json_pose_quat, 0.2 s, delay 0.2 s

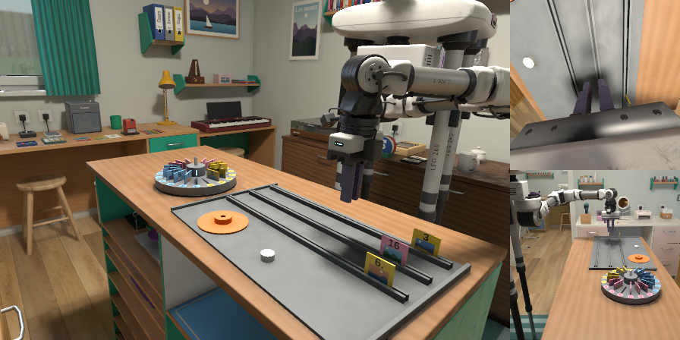R 711 117 112, 1 -1 -100, -99 16 -1, 14. Base. Camera 1288 346 336, -74 -60 -29, -63 77 2
{"arm": {"position": [0.711, 0.117, 0.112], "rotation": [0.001, -0.648, 0.762, -0.006], "gripper": 0.014}, "base": [0.000, 0.000, 0.000]}

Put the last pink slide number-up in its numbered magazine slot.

{"arm": {"position": [0.726, 0.206, 0.095], "rotation": [0.004, -0.619, 0.785, -0.002]}}
